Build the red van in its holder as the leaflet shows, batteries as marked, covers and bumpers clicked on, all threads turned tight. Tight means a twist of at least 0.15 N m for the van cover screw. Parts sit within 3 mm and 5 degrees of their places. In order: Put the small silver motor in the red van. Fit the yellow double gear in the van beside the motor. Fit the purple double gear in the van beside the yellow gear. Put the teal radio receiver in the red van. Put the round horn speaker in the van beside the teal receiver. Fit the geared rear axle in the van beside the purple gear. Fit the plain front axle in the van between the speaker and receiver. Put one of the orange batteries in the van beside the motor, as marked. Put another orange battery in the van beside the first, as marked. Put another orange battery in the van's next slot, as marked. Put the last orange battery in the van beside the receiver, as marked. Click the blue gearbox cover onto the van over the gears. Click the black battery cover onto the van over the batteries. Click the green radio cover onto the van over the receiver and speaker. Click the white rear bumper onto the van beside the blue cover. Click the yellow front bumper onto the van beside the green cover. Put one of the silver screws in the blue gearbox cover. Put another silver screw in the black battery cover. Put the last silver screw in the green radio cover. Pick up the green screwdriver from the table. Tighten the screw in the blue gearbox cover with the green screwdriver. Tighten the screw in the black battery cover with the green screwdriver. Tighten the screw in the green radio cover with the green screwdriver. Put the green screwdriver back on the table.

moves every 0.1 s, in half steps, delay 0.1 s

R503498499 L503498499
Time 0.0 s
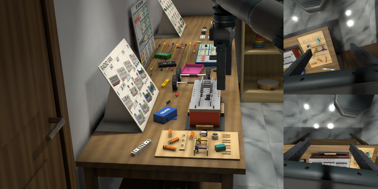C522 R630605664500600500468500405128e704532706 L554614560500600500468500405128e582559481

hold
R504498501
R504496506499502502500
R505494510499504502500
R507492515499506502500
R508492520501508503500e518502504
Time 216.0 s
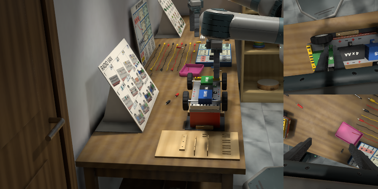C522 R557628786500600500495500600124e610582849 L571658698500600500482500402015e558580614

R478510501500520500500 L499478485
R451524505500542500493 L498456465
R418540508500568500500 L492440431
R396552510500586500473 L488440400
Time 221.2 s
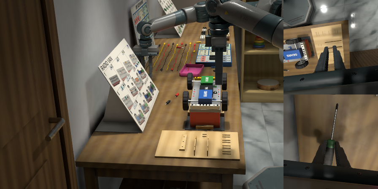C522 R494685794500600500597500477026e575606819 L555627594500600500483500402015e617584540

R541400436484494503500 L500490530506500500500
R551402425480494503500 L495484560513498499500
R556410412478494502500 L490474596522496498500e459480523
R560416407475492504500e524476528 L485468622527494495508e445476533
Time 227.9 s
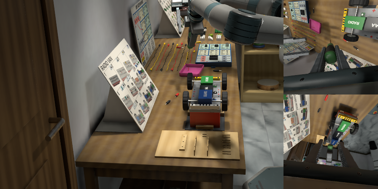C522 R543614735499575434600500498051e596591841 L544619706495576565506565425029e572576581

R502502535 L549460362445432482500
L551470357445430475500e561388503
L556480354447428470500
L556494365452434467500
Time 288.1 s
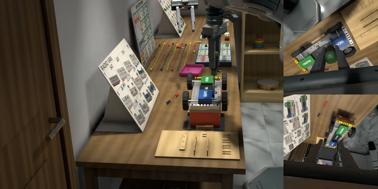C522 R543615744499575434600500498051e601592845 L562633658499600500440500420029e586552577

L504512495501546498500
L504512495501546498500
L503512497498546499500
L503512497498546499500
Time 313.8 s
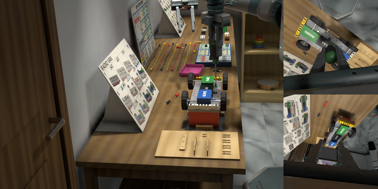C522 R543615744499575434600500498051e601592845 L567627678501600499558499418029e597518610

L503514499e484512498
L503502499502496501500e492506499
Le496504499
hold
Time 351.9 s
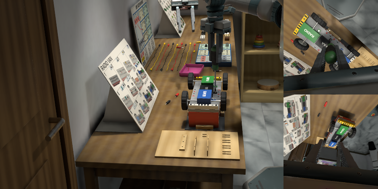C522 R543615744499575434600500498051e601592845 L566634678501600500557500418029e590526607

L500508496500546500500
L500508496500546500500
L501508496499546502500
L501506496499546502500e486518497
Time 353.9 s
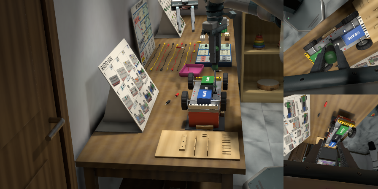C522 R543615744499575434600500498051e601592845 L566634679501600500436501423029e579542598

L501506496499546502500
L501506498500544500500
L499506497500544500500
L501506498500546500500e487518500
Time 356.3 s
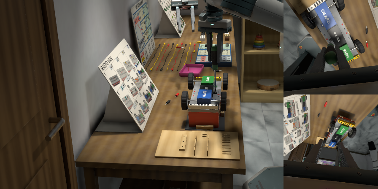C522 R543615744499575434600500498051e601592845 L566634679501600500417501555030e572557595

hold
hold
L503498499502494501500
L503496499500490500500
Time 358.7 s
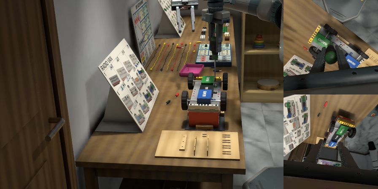C522 R543615744499575434600500498051e601592845 L570628697500600500556500417030e591520625

hold
L505498498500500500500
hold
hold
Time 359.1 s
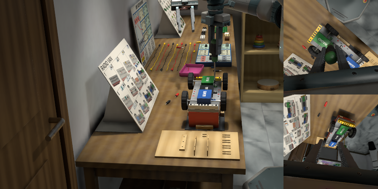C522 R543615744499575434600500498051e601592845 L569630697500600501559501419030e590521625

L505502498
L508504496
L510504497
L505502498
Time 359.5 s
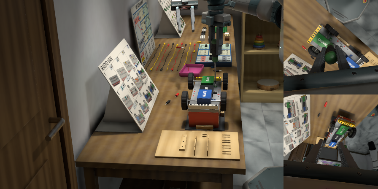C522 R543615744499575434600500498051e601592845 L570631697500600501559501419030e590521625

L503506499
L503512499
L503514499
L503510497
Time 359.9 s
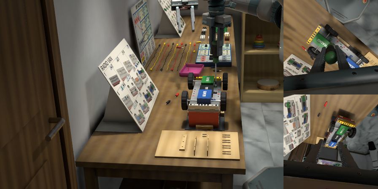C522 R543615744499575434600500498051e601592845 L570632697500600501559501419030e589521626

hold
hold
L501506496
hold
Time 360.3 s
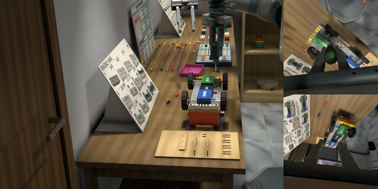C522 R543615744499575434600500498051e601592845 L571633697499600501559501419030e589521626

hold
hold
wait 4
L501508496500544500500
L501508496500588500500e460544476
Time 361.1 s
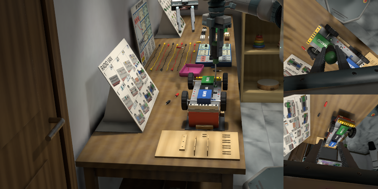C522 R543615744499575434600500498051e601592845 L570633697500600501559501419030e589522626

L501508496500624500500e448560468
L500508496500632500500e446564467
L501508498500636500500e447568470
L501508498500636500500e450568475
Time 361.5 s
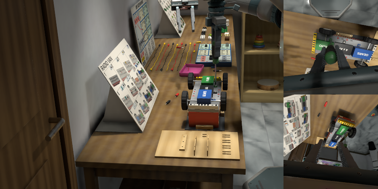C522 R543615744499575434600500498051e601592845 L570633697500600500503500400030e583529621

L501508498500636500500e453568478
L501508498500636500500e455568479
L501508498500636500500e458566482
L503506499500636500500e462564486
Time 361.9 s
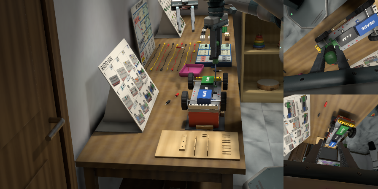C522 R543615744499575434600500498051e601592845 L570633698500600500430500429030e575539617

L503506499500636500500
L503506499500636500500e467560490
L503506499500636500500
L503506499500636500500e471558491
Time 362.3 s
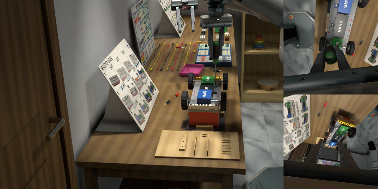C522 R543615744499575434600500498051e601592845 L570633698499600500400499501030e570549615

L504506500500638500500
L504506500501638498500e474556495
L504506500501638498500
L505506498501636498500e479552494
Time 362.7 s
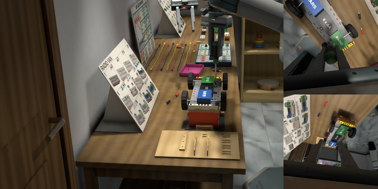C522 R543615744499575434600500498051e601592845 L570633698499600499431500573030e566557614

L505506498501636498500
L505506498501636498500e481554495
L503506497501636498500
L506506496501638498500e484552498
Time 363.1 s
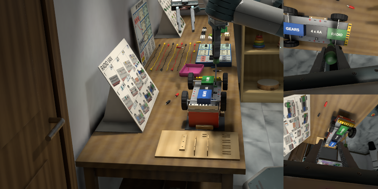C522 R543615744499575434600500498051e601592845 L570633698499600500505500600030e562564614

L504506495501638498500
L504506495501630498500
L503506497499592497500e489536500
hold
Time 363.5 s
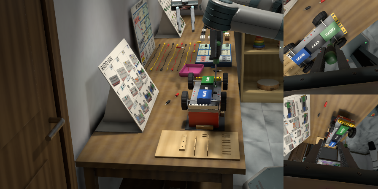C522 R543615744499575434600500498051e601592845 L570633698499600500575501566030e560572614

hold
hold
L505506498501502498500
hold
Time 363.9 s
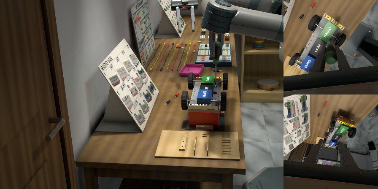C522 R543615744499575434600500498051e601592845 L570633698499600500587501550030e560573614

L503496497501496498500
L505486498501492498500
L505480498501490498500
L505478498501486498500
L503486497500454500500
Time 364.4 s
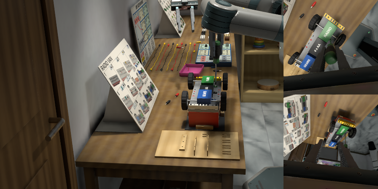C522 R543615744499575434600500498051e601592845 L571632698500600500585500553030e560573614

L501494498500414500500e510470497
L500496500500382500500
L500498500500370500500
L501498498500368500500e516456497
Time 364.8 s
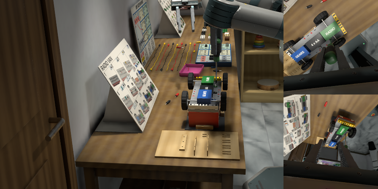C522 R543615744499575434600500498051e601592845 L571630698500600500557500582030e561568614

L501498498500368500500
L501496498500368500500
L501498498502368501500e519458501
L501498498502368501500
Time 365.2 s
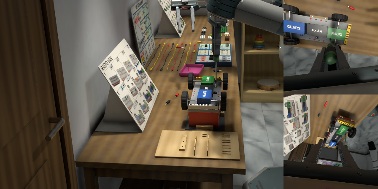C522 R543615744499575434600500498051e601592845 L570630698500600500481500598030e564560613

L501498496500366500500e524450505
L501496496500366500500
L501496498500366500500e525450507
L501498498500368500500
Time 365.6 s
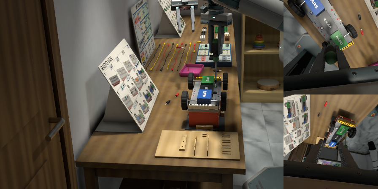C522 R543615744499575434600500498051e601592845 L570630698500600500417500555030e568552614

L501498496502368501500e529450509
L501498496502366501500
L502498494502366501500e534446513
L503498497501366498500
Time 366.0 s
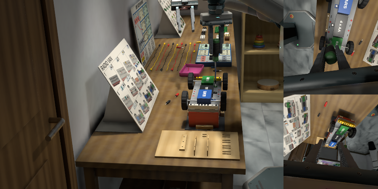C522 R543615744499575434600500498051e601592845 L570630698499600500402499479030e573543615

L503498497501368498500e535446520
L503496497501368498500
L501496496502368501500e543442527
L503496497502366501500
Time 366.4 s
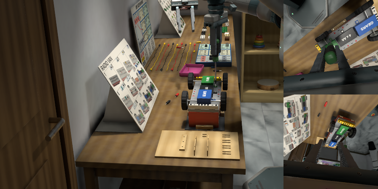C522 R543615744499575434600500498051e601592845 L570630697500600500447500415030e580533618

L503498497500366500500e548442537
L505498498500366500500
L503498499500374500500
L503504499500412500500
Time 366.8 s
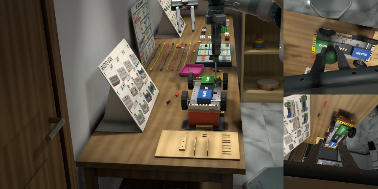C522 R543615744499575434600500498051e601592845 L570630697500600500524500403030e588523624

L501510496500454500500e503496514
L501514496e485512499
L501512496e479520494
L503510499e481516495
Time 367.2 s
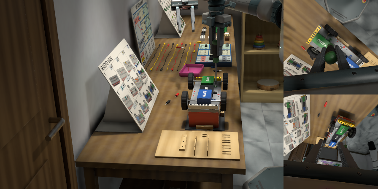C522 R543615744499575434600500498051e601592845 L571632697500600500559500419030e591520627

L503510499
hold
hold
hold
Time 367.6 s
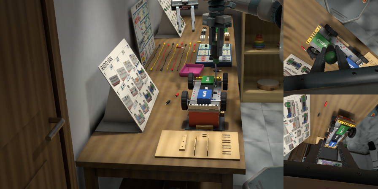C522 R543615744499575434600500498051e601592845 L571632697500600500559500419030e589521627

L501510498502546501500
L501512498502590501500e458546469
L501512498502624501500e446562461
L500510496501634498500e444568462
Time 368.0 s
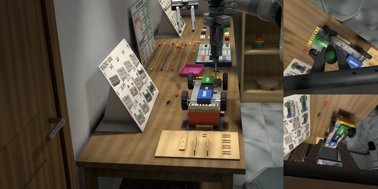C522 R543615744499575434600500498051e601592845 L570632698499600500541500409030e587524624

L501508496500636500500e446568467
L501508498500636500500e450568473
L501508498500636500500e453566478
L501508498500638500500e456566481
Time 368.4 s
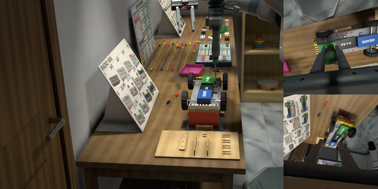C522 R543615744499575434600500498051e601592845 L570633698499600500473500404030e579534618

L501508498500638500500e458566482
L501508498500636500500e461566485
L503506499500636500500e464562487
L503506499500636500500
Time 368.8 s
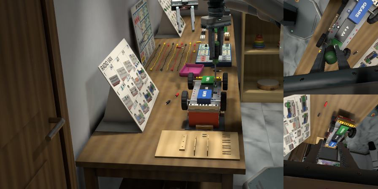C522 R543615744499575434600500498051e601592845 L570633698500600500412500453030e572544615

L503506499500638500500e469560491
L503506499500638500500
L503506499500638500500e474556495
L503506499500636500500
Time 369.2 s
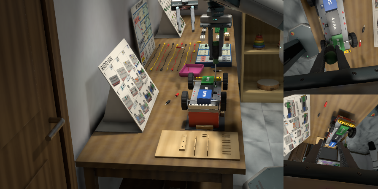C522 R543615744499575434600500498051e601592845 L570633698499600500405500530030e568553614

L503506499500636500500e476554495
L505506498501638498500
L505506498501638498500e479554494
L505506498501638498500
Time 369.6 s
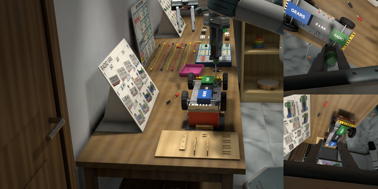C522 R543615744499575434600500498051e601592845 L570633698499600499465500594030e564561614

L505506498501636498500e483550500
L505506498501638498500
L504506495501638498500
L504506495501630498500e486548497
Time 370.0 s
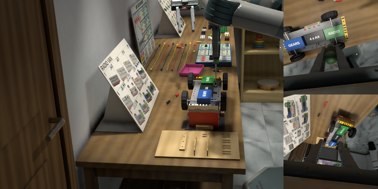C522 R543615744499575434600500498051e601592845 L570633698499600500543501590030e561568614

L504506495501592498500
L503506497501550498500
hold
hold
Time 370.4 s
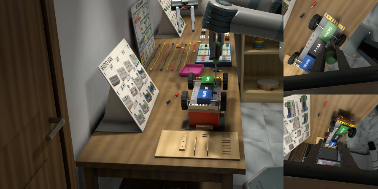C522 R543615744499575434600500498051e601592845 L570633698499600501586501551030e560573614

hold
L505496498501496498500
L505486498501490498500
L505480498
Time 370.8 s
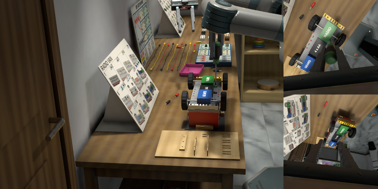C522 R543615744499575434600500498051e601592845 L570633698499600500587501549030e560573614

L505478498501488498500
L503486499500454500500
L501494498500412500500e511468500
L500498500500382500500
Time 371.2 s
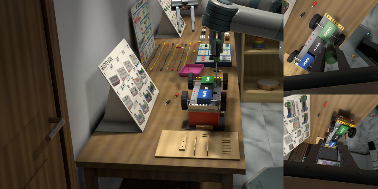C522 R543615744499575434600500498051e601592845 L571630698500600501581500559030e560571613

L500498500500370500500
L501496498500368500500e515460499
L501498498500368500500
L501498498500368500500e520452499
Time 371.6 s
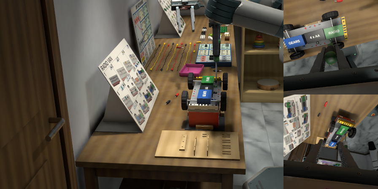C522 R543615744499575434600500498051e601592845 L571630698500600500521500598030e563564613

L501498498502368501500
L501496498502366501500
L501498498502366501500e521456501
L501498496501366498500
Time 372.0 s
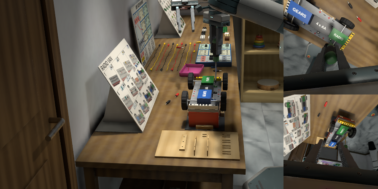C522 R543615744499575434600500498051e601592845 L570630698499600500445499583030e566556613

L501498496501368498500e525450507
L501498496500368500500
L501498496500366500500
L501498496500366500500e529450513
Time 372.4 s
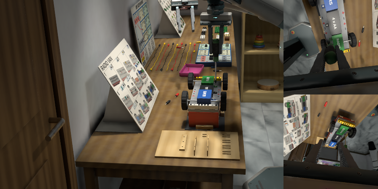C522 R543615744499575434600500498051e601592845 L570630698500600500402500519030e570547614

L501496496500366500500
L501496496502368501500e536444518
L503496497502368501500
L503498497502368501500e538446523
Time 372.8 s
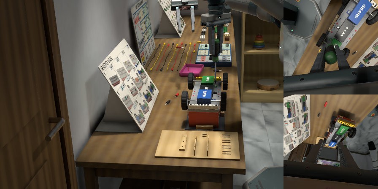C522 R543615744499575434600500498051e601592845 L570630697500600500418500443030e576538616

L503498497501366498500
L503498497501366498500e543444533
L503498499500366500500
L503496499502368501500e552442543
